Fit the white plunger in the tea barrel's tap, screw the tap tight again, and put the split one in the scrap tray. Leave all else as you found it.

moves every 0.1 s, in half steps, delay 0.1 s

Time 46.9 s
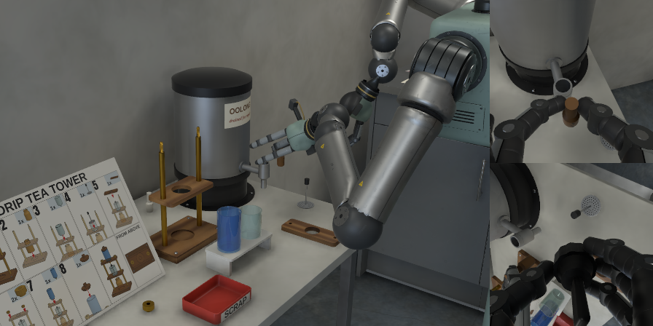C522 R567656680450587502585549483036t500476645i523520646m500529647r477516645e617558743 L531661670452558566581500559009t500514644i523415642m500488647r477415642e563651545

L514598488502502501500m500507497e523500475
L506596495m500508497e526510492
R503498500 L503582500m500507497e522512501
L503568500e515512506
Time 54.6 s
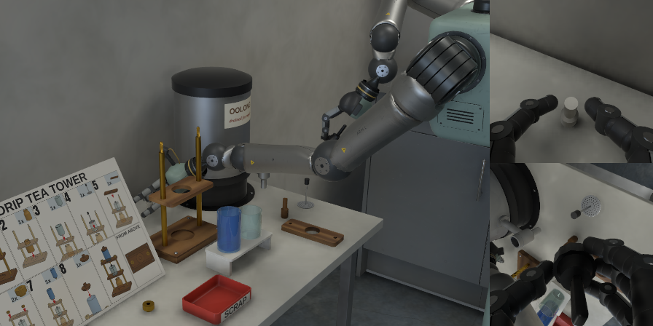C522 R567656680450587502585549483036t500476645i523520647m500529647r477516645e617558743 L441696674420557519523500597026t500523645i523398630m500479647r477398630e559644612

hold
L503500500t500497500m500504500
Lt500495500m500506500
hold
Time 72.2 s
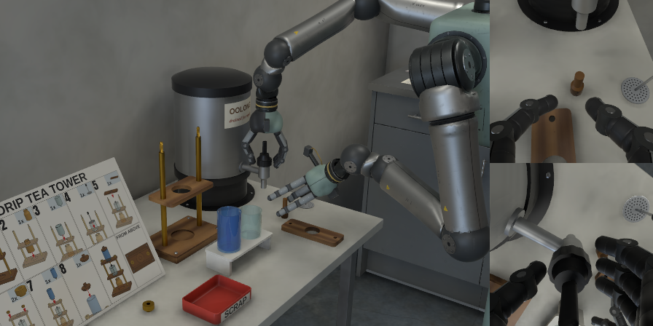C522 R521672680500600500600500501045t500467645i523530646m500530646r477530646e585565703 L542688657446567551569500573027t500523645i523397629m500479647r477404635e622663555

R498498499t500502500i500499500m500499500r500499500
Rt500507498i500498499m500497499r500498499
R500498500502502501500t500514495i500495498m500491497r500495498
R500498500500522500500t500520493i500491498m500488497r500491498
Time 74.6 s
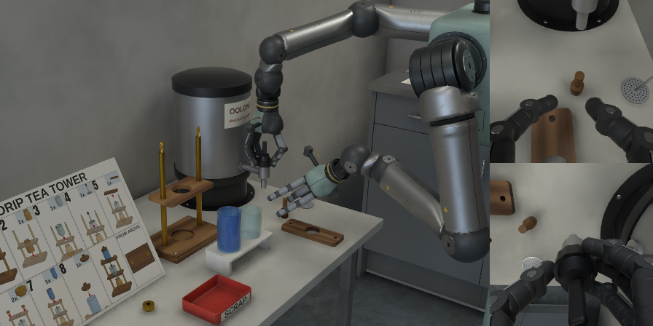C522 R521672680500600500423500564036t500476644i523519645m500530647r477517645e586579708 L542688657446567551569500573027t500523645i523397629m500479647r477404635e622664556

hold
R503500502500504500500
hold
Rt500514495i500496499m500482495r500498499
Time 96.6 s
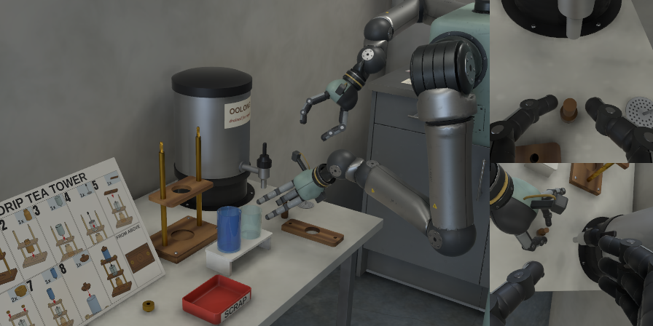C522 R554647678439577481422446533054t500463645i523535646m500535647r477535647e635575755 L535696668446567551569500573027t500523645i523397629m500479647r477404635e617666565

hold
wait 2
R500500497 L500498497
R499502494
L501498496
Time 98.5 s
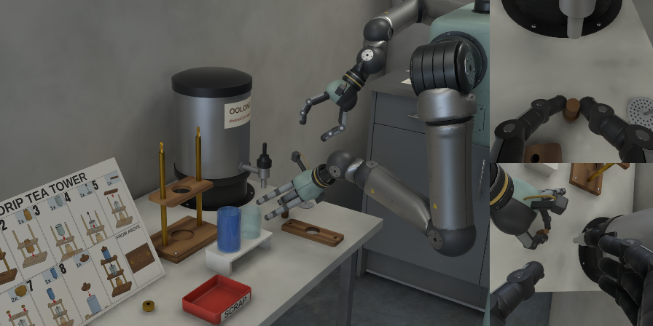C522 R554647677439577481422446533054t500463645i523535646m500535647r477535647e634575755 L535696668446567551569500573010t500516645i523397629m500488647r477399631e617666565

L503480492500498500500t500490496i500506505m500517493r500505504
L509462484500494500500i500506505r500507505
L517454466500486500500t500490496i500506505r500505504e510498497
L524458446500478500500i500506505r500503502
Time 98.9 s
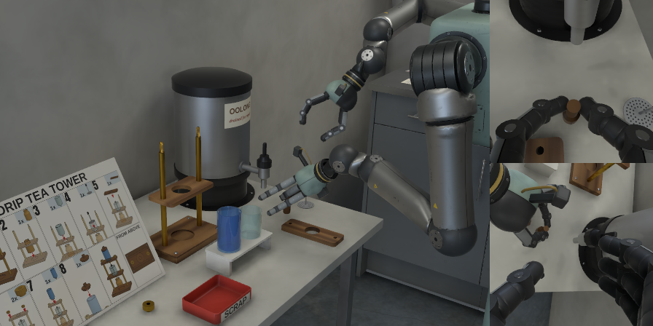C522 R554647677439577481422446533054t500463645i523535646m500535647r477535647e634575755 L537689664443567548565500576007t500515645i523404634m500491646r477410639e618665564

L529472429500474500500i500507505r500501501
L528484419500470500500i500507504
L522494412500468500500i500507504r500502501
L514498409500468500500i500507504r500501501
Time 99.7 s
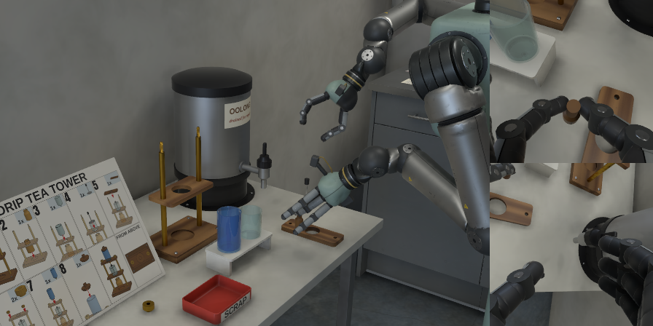C522 R554647677439577481422446533054t500463645i523535646m500535647r477535647e634575755 L540685625429567521528500596007t500515644i523420644m500490646r477413641e635659552

L454498400500478500500r500501501
L450496402500480500500r500500499
L445490406499482502500e462490443
L442488409499484502500e454488440
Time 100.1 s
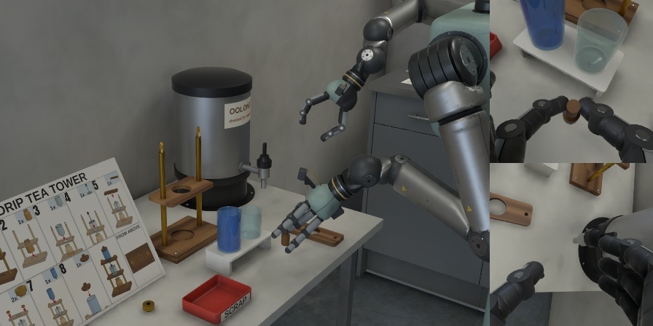C522 R554647677439577481422446533054t500463645i523535646m500535647r477535647e634575755 L529684603426567510513500599007t500515644i523421645m500490646r477415642e629656540

L438486411500484500500e450482437
L437484410500484500500e447472427
L434484413500488500500e444454410
L434488418500490500500
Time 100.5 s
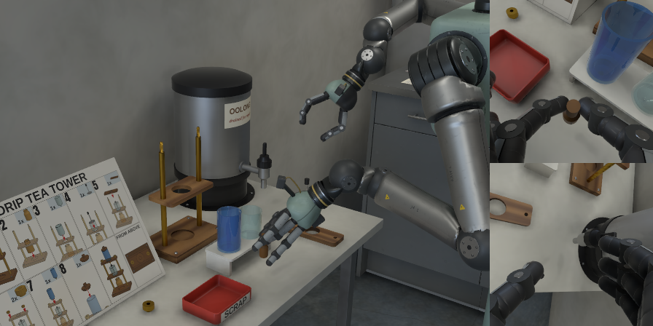C522 R554647677439577481422446533054t500463645i523535646m500535647r477535647e634575755 L515682584426567501502500600007t500515644i523421645m500490646r477417644e618650523

L436492424500492500500e458430411
L440494432500494500500e477444436
L447498440e495474472
L453502446500498500500e502496497
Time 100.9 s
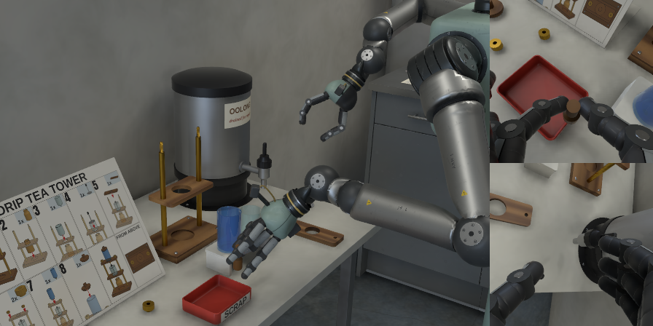C522 R554647677439577481422446533054t500463645i523535646m500535647r477535647e634575755 L501681567426567497496500600007t500515644i523421645m500490646r477417644e612639510

L463504456e499504504
L473502468e495504504
L486500482e494504501
L495498494e494502501
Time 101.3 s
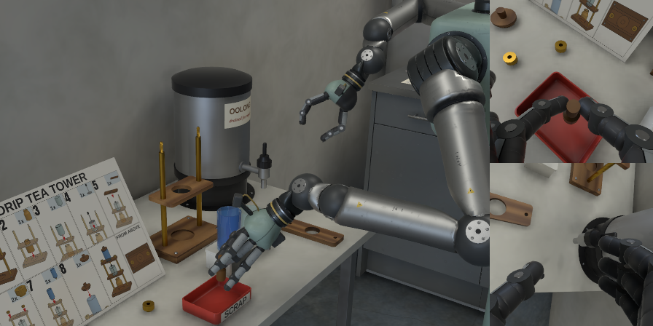C522 R554647677439577481422446533054t500463645i523535646m500535647r477535647e634575755 L494681560426567496496500600007t500515644i523421645m500490646r477417644e612639510

Le497502500
hold
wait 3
L503498502
hold
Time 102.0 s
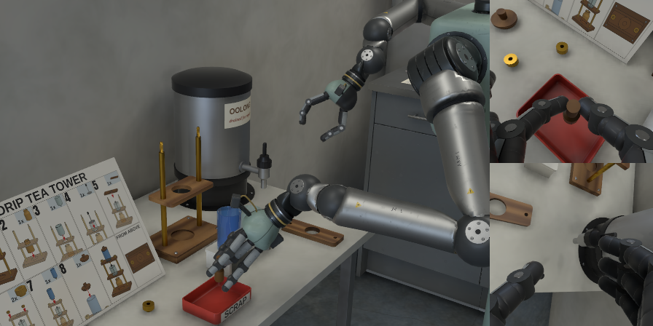C522 R554647677439577481422446532054t500463645i523535646m500535647r477535647e634575755 L494681560426567497496500600007t500515644i523421645m500490646r477417644e612639510

hold
L502500501
L501516498
L501534496e500500500
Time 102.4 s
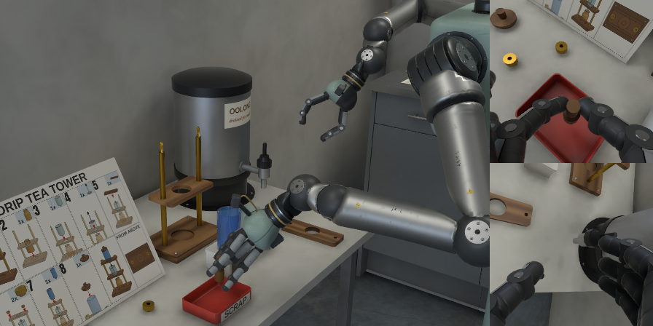C522 R554647677439577481422446533054t500463645i523535646m500535647r477535647e634575755 L494683560426567497496500600007t500515644i523421645m500490646r477417644e612640510

L501544496e499500502
L501542496e498504503
L501532498e498506503
L501524498e498506503
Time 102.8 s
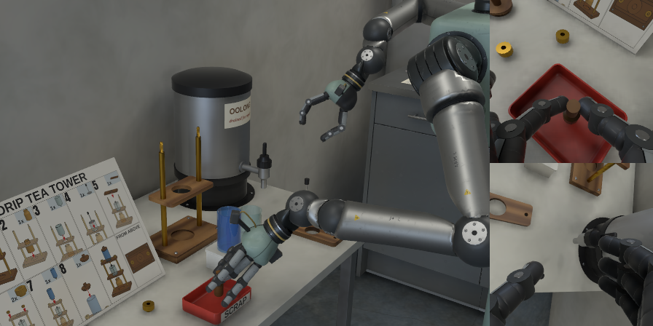C522 R554647677439577481422446533054t500463645i523535646m500535647r477535647e634575755 L494691559426567497496500600007t500515644i523421645m500490646r477417644e611640511

L503518500e499504504
L503512500e499502504
L502504501e498502503
Le499502502
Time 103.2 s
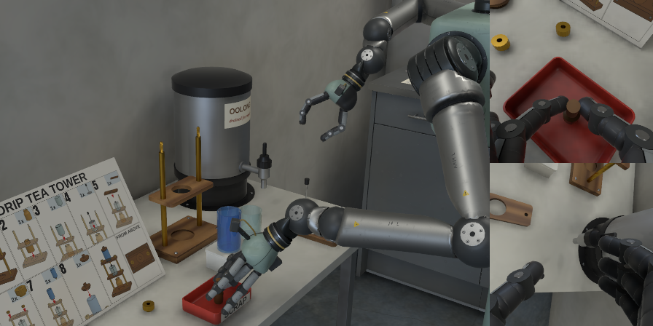C522 R554647677439577481422446533054t500463645i523535646m500535647r477535647e634575755 L494695559426567497496500600007t500515644i523421645m500490646r477417644e611641512

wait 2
Lt500495498m500507497r500497498
Lt500499500m500501500r500499500
Lt500501500m500499500
Lt500501500
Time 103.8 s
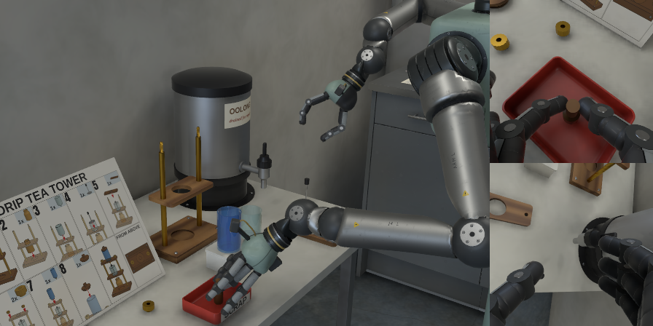C522 R554647677439577481422446533054t500463645i523535646m500535647r477535647e634575755 L494695559426567497496500600010t500516645i523421645m500489647r477417644e611641512

Lt500501500m500500499
Lt500502500i500498499m500499500
Lt500506500i500493496m500493500r500495497
L503492500t500510500i500487492m500488500r500489493
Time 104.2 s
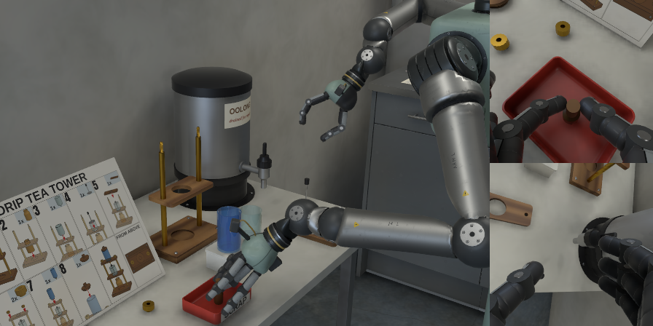C522 R554647677439577481422446533054t500463645i523535646m500535647r477535647e634575755 L494695559426567497496500600012t500518645i523420645m500488647r477416643e611641512

L503472500t500510500i500486492m500489500r500491494
L504448498502498501500t500506500i500487491r500489492e501492491
L510426490502496501500t500502500i500489492r500493495e508486486
L517414480500496503500i500495496r500495496e517482487
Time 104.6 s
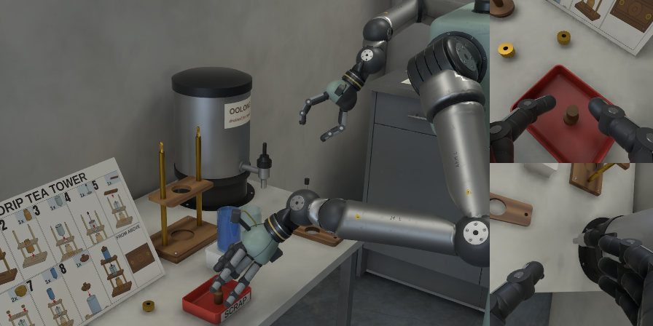C522 R554647677439577481422446533054t500463645i523535646m500535647r477535647e634575755 L494685558425567496494500600033t500527645i523404635m500476647r477404635e613639510

L522420474499494504500i500493494r500495496e530492499
L523434472499492504500i500496496r500494495e539514521
L519452477499494502500i500497497e531520525
L512468484499496502500e518518523
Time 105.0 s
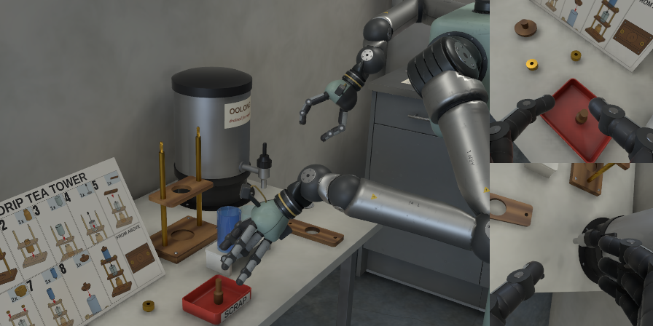C522 R554647677439577481422446532054t500463645i523535646m500535647r477535647e634575755 L498672553424565493490500599033t500527645i523399631m500476647r477399631e619639511

L506484492i500496496e508512516
Li500496496
hold
L503498500
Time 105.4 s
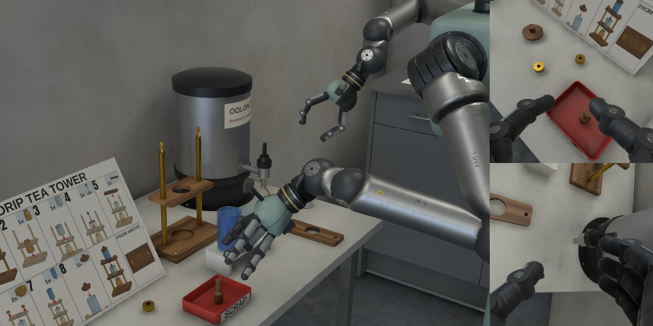C522 R554647677439577481422446533054t500463645i523535646m500535647r477535647e634575755 L499669552424564492489500599033t500527645i523400632m500476647r477398629e622641514

hold
hold
hold
hold
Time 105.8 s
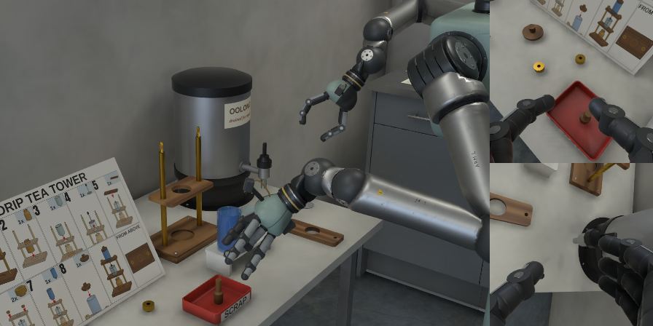C522 R554647677439577481422446533054t500463645i523535646m500535647r477535647e634575755 L499669552424564492489500599033t500527645i523400632m500476647r477398629e622641514

hold
hold
hold
hold
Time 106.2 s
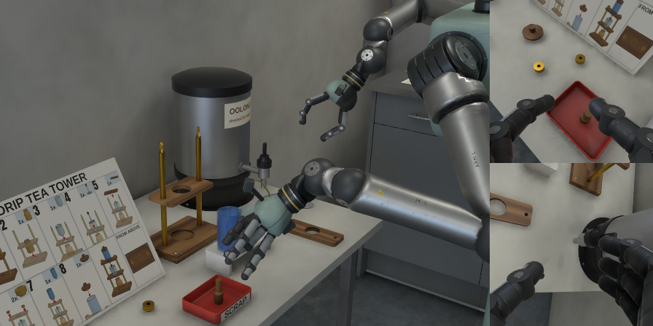C522 R554647677439577481422446533054t500463645i523535646m500535647r477535647e634575755 L499669552424564492489500599033t500527645i523400632m500476647r477398629e622641514

done
